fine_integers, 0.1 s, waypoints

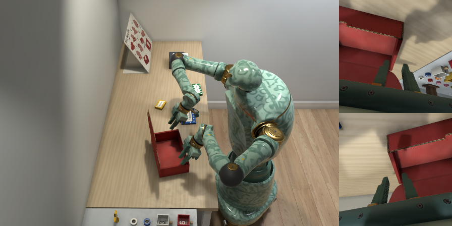R 486 -120 123, 53 -1 -85, 2 100 0, 30. L 489 124 125, 53 -1 -85, 3 100 0, 30. Base. Camera 745 1021 1389, -15 -69 -71, -97 23 -2
48563,-11992,12265,194,25832,-100,3039,48855,12421,12450,342,25836,-33,3045,0,0,0

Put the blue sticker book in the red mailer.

48641,-11987,12223,200,25863,10,3039,48906,12414,12324,284,25874,-39,3045,-64,1071,-258
